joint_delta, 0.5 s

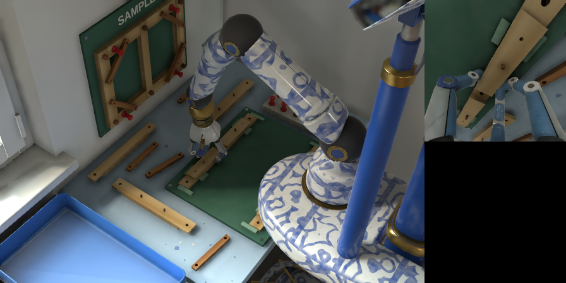R joints -13 46 -13 114 10 25 -6, 460 -11 13, -6 -9 -99, 100 -1 -6, 25, tips 0 -31 146, 5 14 140, -5 14 139. Torso joints 549. Base. Camera -272 965 1352, 41 -55 -72, -81 -59 0

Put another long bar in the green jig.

R499502499498500501501558t500485500i541513507m463510507 B500500500
